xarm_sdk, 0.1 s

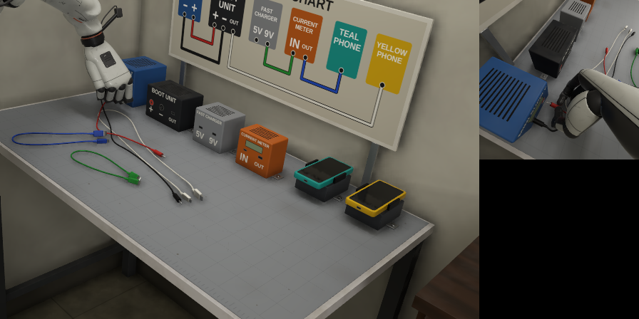R 584 580 34, 14 48 -86, 39 -83 -40, 0, tips 24 53 155, 26 79 157, 9 63 91, -14 61 81, -31 59 74. Base. Camera 128 -1012 674, 45 78 -44, 89 -44 14
arm.set_servo_cartesian([583.9, 580.4, 34.1, -155.3, -17.9, 17.4])
arm.set_gripper_position(0)
arm.move_thumb(24.5, 53.4, 154.6)
arm.move_index(26.2, 78.9, 157.1)
arm.move_middle(9.4, 63.0, 91.0)
arm.move_ring(-14.1, 60.9, 81.0)
arm.move_little(-30.8, 58.5, 73.8)
base.move(0.0, 0.0, 0.0)

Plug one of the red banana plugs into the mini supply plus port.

arm.set_servo_cartesian([590.0, 582.0, 29.7, -155.2, -18.0, 17.3])
arm.set_gripper_position(1)
arm.move_thumb(25.3, 57.4, 152.6)
arm.move_index(26.9, 74.8, 155.1)
arm.move_middle(9.4, 63.0, 91.1)
arm.move_ring(-14.2, 61.0, 80.6)
arm.move_little(-30.1, 58.5, 74.2)
base.move(0.2, 0.1, 0.0)
